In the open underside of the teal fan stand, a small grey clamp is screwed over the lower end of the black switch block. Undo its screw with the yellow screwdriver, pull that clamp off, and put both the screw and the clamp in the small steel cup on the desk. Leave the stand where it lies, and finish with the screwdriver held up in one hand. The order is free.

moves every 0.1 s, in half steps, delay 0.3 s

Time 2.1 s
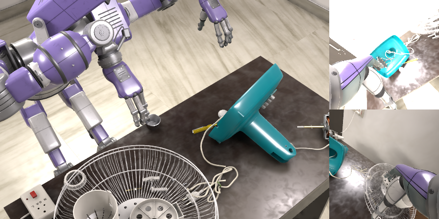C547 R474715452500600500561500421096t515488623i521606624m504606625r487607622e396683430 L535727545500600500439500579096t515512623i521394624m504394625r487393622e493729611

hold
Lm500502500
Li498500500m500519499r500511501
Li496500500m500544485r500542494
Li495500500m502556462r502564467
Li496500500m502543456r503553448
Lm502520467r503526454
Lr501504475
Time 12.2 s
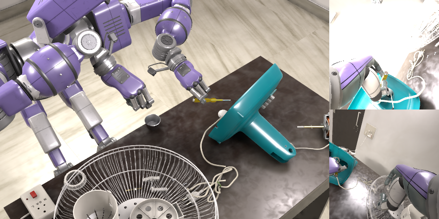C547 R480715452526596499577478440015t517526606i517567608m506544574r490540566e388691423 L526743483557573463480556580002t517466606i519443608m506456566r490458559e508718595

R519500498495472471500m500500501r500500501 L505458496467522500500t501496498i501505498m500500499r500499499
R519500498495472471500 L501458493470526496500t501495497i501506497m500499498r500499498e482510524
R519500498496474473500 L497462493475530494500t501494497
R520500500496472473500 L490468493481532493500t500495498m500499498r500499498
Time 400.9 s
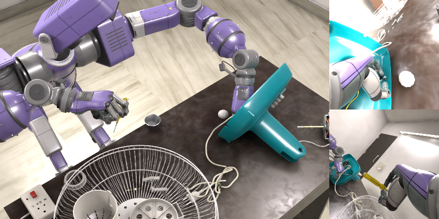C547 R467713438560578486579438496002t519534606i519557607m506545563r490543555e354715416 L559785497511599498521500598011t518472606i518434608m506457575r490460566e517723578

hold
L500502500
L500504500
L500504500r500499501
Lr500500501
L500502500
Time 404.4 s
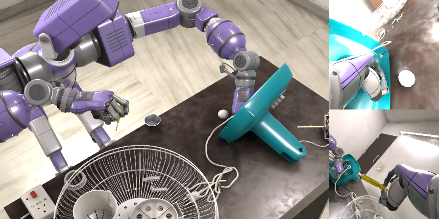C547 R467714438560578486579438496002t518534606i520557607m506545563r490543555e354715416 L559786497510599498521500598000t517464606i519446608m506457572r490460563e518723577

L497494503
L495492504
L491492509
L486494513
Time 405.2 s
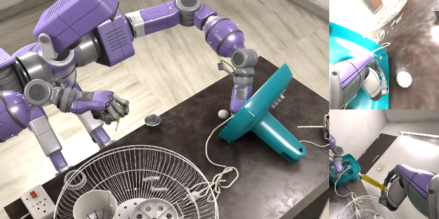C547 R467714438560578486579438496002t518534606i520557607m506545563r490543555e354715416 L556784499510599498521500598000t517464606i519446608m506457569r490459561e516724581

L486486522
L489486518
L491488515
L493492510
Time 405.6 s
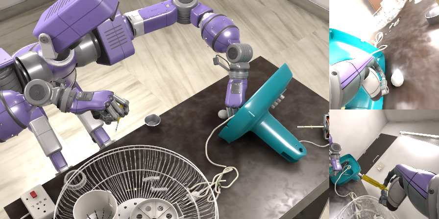C547 R467714438561578486579438496002t518534606i520557607m506545563r490543555e354715416 L552781504510599498521500598000t517464606i519446608m506457569r490459561e513726588

hold
hold
hold
Rt502507496 L495498503500502500500
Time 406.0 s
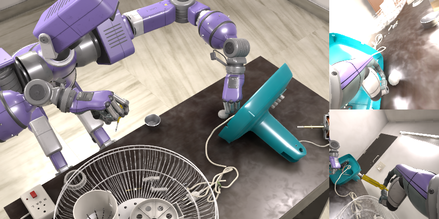C547 R467714438560578486579438496002t518534606i520557607m506545563r490543555e354715416 L551779507510600498521500598000t517464606i519446608m506457569r490459561e512728590

L488496503500506500500
L479492507500510500500
L471490509499514503500
L461490511499518503500
L452488511499522503500
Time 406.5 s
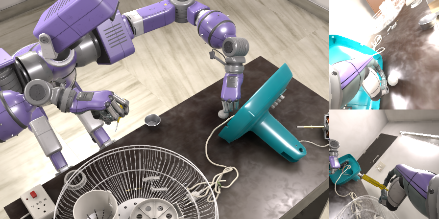C547 R467714438560578486579438496002t519534606i520557607m506545563r490543555e354715416 L549779507510599498524500597000t517464606i519446608m506457569r490459561e511728591

L440488508499528503500
L433488502497532503500
L430490497497530503500
L426494492498530505500t501498499m500500499
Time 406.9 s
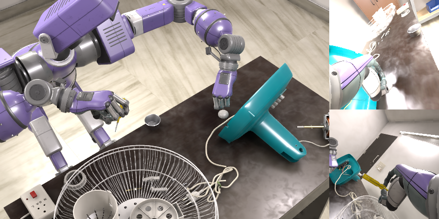C547 R467714438560578486579438496002t519534606i520557608m506545563r490543555e354715416 L540776509508600496538501593000t517464606i519446608m506457569r490459561e509731595

L423496487500532504500
L424498482499532503500t501497499i501503499
L420500480497532503500t500498499i500502499
L420500480498530505500
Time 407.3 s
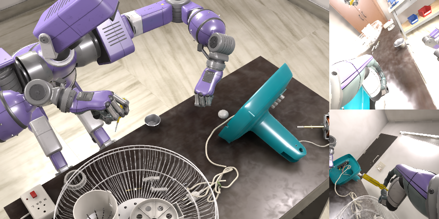C547 R467714438560578486579438496002t519534606i520557608m506545563r490543555e354715416 L522774508504600492560504580000t518464606i519446608m506457568r490459561e509731595

L425500480498530505500
L425500480497530503500i500503499
L429502480499526503500i500502499
L434504482499520503500
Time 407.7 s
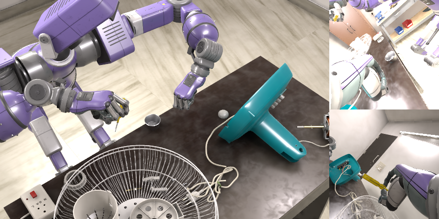C547 R467714438560578486579439496002t519534606i520557608m506545563r490543555e354714416 L507774504500600491575506566000t518464606i519446608m506457568r490459561e511728592

L444506484499516503500
L449506486499512503500
L458508486499508503500e511494482
L466508489498504501500e509502485
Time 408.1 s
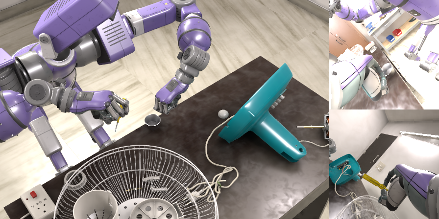C547 R467714438560578486579439496002t519534606i520557608m506545563r490543555e354714416 L492775500497599490586507551000t518464606i519446608m506457568r490459561e514724586

L474508492
Rt502507498i500492496 L482504495
L489504496
L492502497
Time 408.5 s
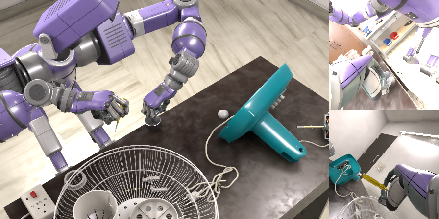C547 R467713438560578486579438496002t519534606i520557608m506545563r490543555e354714416 L484776497496599490588508547000t518464606i519446608m506457568r490459561e515723583

hold
hold
hold
L502502499
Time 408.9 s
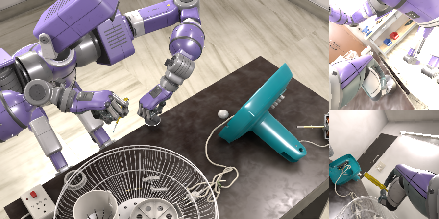C547 R467714438560578486579438496002t520534607i519556608m506545563r490543555e354715416 L481777496496599490588508547000t518464606i519446608m506457568r490459561e516723582

L503504497
L505506496
L505508496500502500500
L503510497
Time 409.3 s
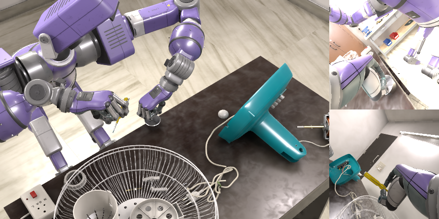C547 R467714438560578486579438496002t520534607i519556608m506545563r490543555e354715416 L482778496496599490588508547000t518464606i519446608m506457568r490459561e516723581

L503510497
hold
L500502500
Rt500507496i501493496
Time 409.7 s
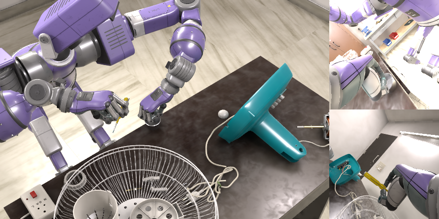C547 R467714438560578486579438496002t520534607i519556608m506545563r490543555e354715416 L483780495496599490588508546000t518464606i519446608m506457568r490459561e516722580

hold
hold
Lt500499500i500501500
Lt500501500i500501500
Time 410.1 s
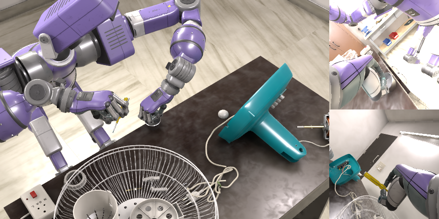C547 R467714438560578486579438496002t519534606i519557608m506545563r490543555e354715416 L483780495496599490588508546000t518464606i519446608m506457568r490459561e516722580

Li500499500
Lt500502500i500498500
Lt500502500i500497500
Lt500503500i499497500
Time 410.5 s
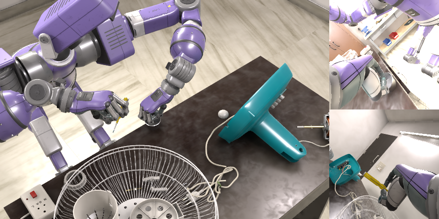C547 R467714438560578486579438496002t519534606i519557608m506545563r490543555e354715416 L483780495496599490588508546000t517465606i519446608m506457568r490459561e516722580

Lt500504500i499493499m500500502r500500502
Lt500502500m500501503r500501504
Li499495500m500501504r500501504
Lm500501503r500500503
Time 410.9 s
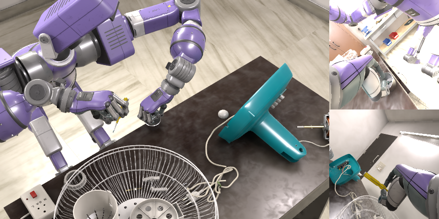C547 R467714438560578486579438496002t519534606i519557608m506545563r490543555e354715416 L483780495496599490588508546004t517468606i518442608m506457568r490459561e516722580

Lm500500502r500500502
Lm500499502
hold
hold
Lm500499501
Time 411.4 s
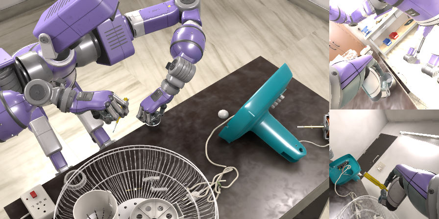C547 R467714438560578486579438496002t519534606i518557608m506545563r490543555e354715416 L483780495496599490588508546007t517469606i518437608m507457573r490460566e516722580

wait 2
L504498500t500505500i500495500
Rt499507497 L509494500t499507501i499493500
L517488503t499506500i499494500
L525484506497498499500t500503500
L539482513494496496500
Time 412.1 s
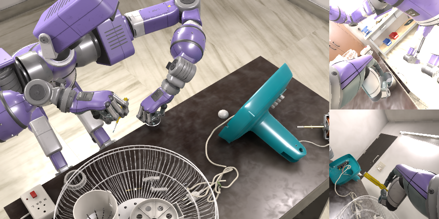C547 R467714438560578486579438496002t519534606i518557608m506545563r490543555e354715416 L483779495496599490588509546013t517473607i517433608m507456574r490460566e516722580

L552482518492494493500
L566484524488492488500
L575490529484490485500
L584494534481488482500
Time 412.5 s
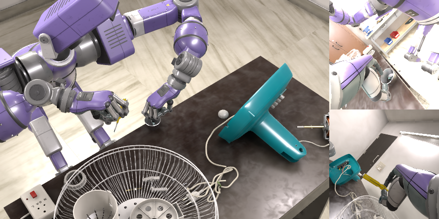C547 R467714438561578486579438496002t518534606i518557608m506545563r490543555e354715416 L493775498500599485587508548018t517476607i517430608m507456574r490460566e514725586

L586496537480488481500
L589498540480488481500
L588498538478486481500
L590500538478486481500e467528533
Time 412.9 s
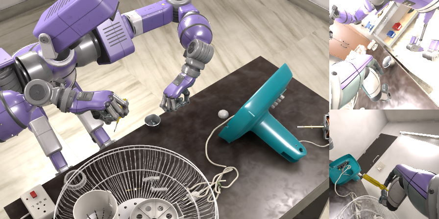C547 R467714438561578486579438496002t518534606i518557608m506545563r490543555e354715416 L512773505514595471583505555018t517476607i517430608m507456574r490460566e507733598

L587500537480486481500e471522527
L585502531482486480500
L581504522483488482500
L575508514485490487500
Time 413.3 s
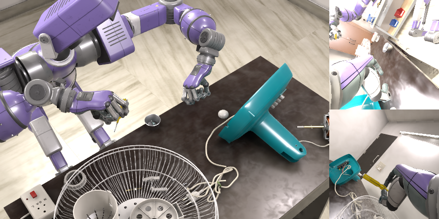C547 R467714438561578486579438496002t518534606i518557608m506545563r490543555e354715416 L531773513530586459578503563018t517476607i517430608m507456574r490460566e499740605

L571512505488492488500
L564516495490494489500
L559518488492494493500
L556518483493496494500
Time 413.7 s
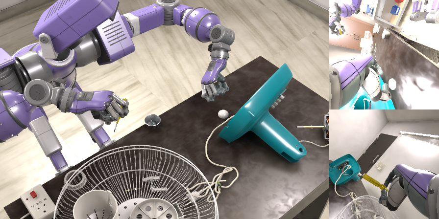C547 R467713438560578486579438496002t518534606i518557608m506545563r490543555e354715416 L548775515541578452574502567018t517476607i517430608m507456574r490460566e499742605

L551520481495496494500
L546518481496496495500
L540516482497498497500
L534514484497498497500
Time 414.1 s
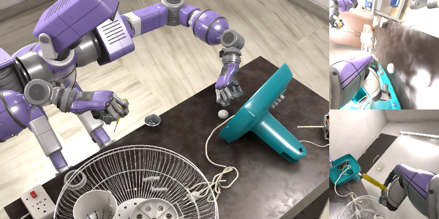C547 R467714438560578486579438496002t518534606i518557608m506545563r490543555e354715416 L559779511545574450572503569018t517476607i517430608m507456574r490460566e504738601

L528512485
L521508488
L513506490
L507504492
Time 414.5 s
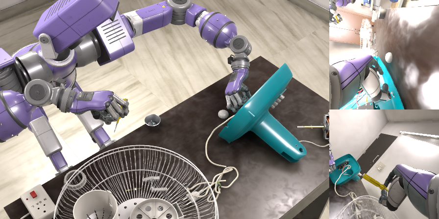C547 R467714438560578486579438496002t518534606i518557608m506545563r490543555e354715416 L566781508547572449571503570018t517476607i517430608m507456574r490460566e509732595

L505504496
hold
hold
hold
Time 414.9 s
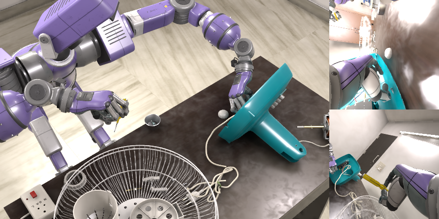C547 R467714438560578486579438496002t518534606i518557608m506545563r490543555e354715416 L568782506547572449571503570018t517476607i517430608m507456574r490460566e511730592

L503500497
L505500496
L510500493499500498500
L511500490
L513502490
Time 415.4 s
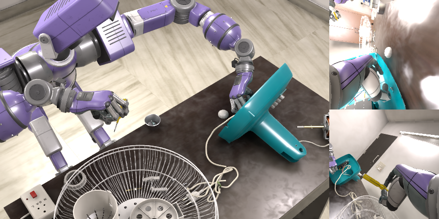C547 R467714438560578486579438496002t518534606i518557608m506545563r490543555e354715416 L569782505547572449571503570018t517476607i517430608m507456574r490460566e511729591

L511504490502500499500
L507506492
L505508497
L504506498
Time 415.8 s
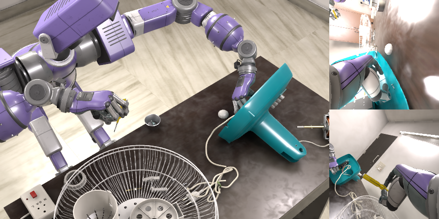C547 R467714438560578486579438496002t518534606i518557608m506545563r490543555e354715416 L571782503547572449571503570018t517476607i517430608m507456574r490460566e513727587

L502504499
hold
hold
L500500500
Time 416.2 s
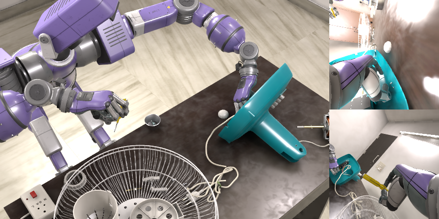C547 R467714438560578486579438496002t518534606i518557608m506545563r490543555e354715416 L572784503548572449572502570018t517476607i517430608m507456574r490460566e514726586

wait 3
L500502500
Ri502492495
L500502500
L500502500
L500504500
hold
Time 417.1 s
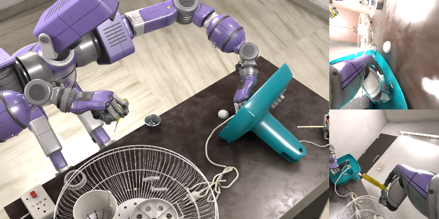C547 R467714438560578486579438496002t518534606i519557608m506545563r490543555e354715416 L572784503548572449571502570018t517476607i517430608m507456574r490460566e514726586

L500502500
L500502500
L500502500
L500502500
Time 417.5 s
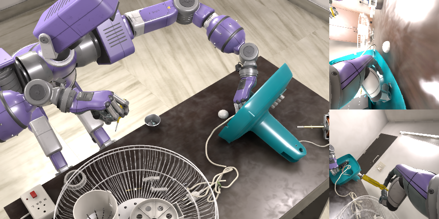C547 R467714438560578486579438496002t518534606i519557608m506545563r490543555e354715416 L572785503548572449571502570018t517476607i517430608m507456574r490460566e514726586

L500502500
hold
L500500500
hold
Rt502506498
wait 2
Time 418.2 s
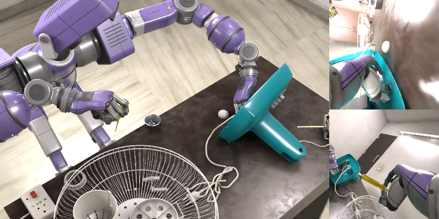C547 R467714438560578486579438496002t518534606i519557608m506545563r490543555e354715416 L572785503548572449571502570018t517476606i517430608m507456574r490460566e514726586

hold
hold
L498500501498498501500
L496500502
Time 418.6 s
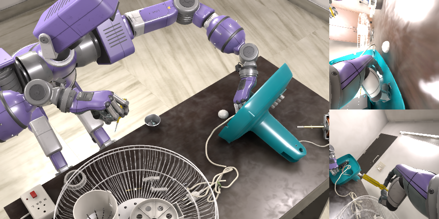C547 R467714438560578486579438496002t519534606i519556607m506545563r490543555e354715416 L572785503548572449571502570018t517476606i517430608m507456574r490460566e514726586

L495500503
L493500503
L493500503
L494500505
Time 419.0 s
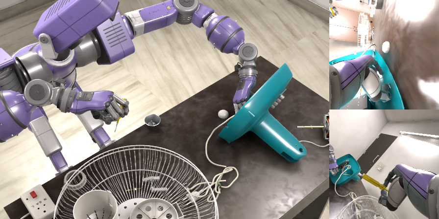C547 R467714438560578486579438496002t519534606i519556607m506545563r490543555e354715416 L571785503548572449571503571018t517476606i517430608m507456574r490460566e514727587

L494500505
L494498505
L494500505
L495500504
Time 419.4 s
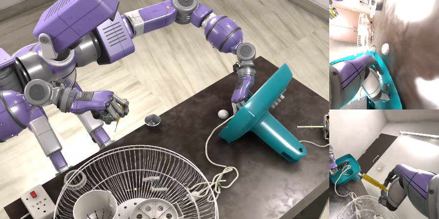C547 R467714438560578486579438496002t519534606i519556607m506545563r490543555e354715416 L570785504548572449571503571018t517476606i517430608m507456574r490460566e513728589

L495500504
hold
L497500503
hold
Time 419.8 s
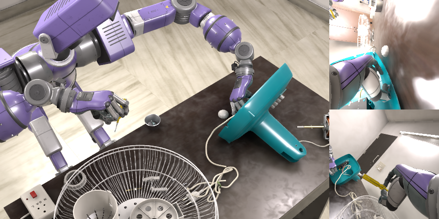C547 R467714438560578486579438496002t519534606i519556607m506545563r490543555e354715416 L569785505548572449571503571018t517476606i517430608m507456574r490460566e512729591

hold
hold
L500500500501500502500
L498500501
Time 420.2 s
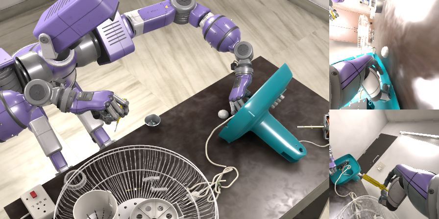C547 R467714438560578486579438496002t519534606i519556607m506545563r490543555e354715416 L568785506548572449571503571018t517476606i517430608m507456574r490460566e511730591

L499500503
L497500503500502500500
hold
L499498503
L501496502
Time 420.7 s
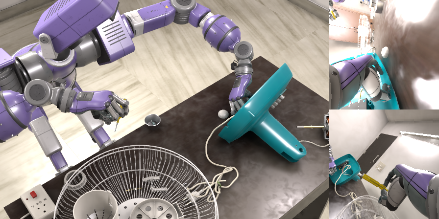C547 R467714438560578486579438496002t519534606i519556607m506545563r490543555e354715416 L568785506547572449571503570018t517476606i517430608m507456574r490460566e511730591

Rt501507497i500493496 L500492500
L500488500503500501500
L501488502503498503500
L502490508509494509500
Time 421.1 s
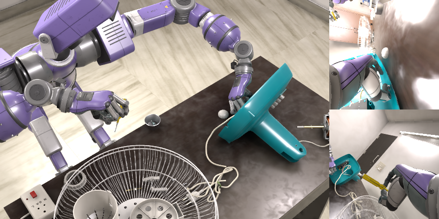C547 R467714438560578486579438496002t519534606i519556607m506545563r490543555e354715416 L568784506547572449571503570018t517476606i517430608m507456574r490460566e511730592

L500494515515492517500
L501496522520488524500
L502498523523486527500
L501500526526486528500
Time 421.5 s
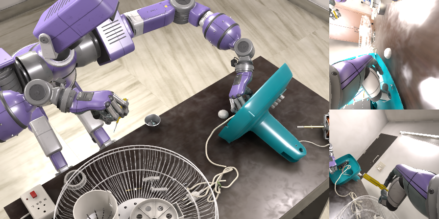C547 R467714438560578486579438496002t519534606i519556607m506545563r490543555e354715416 L568782508543578455569503573018t517476606i517430608m507456574r490460566e511729591

L502500523526486528500
L505502515523486527500
L508502507523488525500
L507504501517490518500
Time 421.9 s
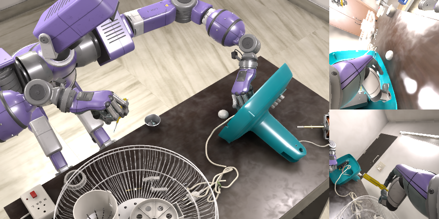C547 R467714438560578486579438496002t519534606i519556607m506545563r490543555e354715416 L568783514532591472561503579018t517476606i517430608m507456574r490460566e514725587

L505502496512494512500
L503502497
L502500499501498502500
hold
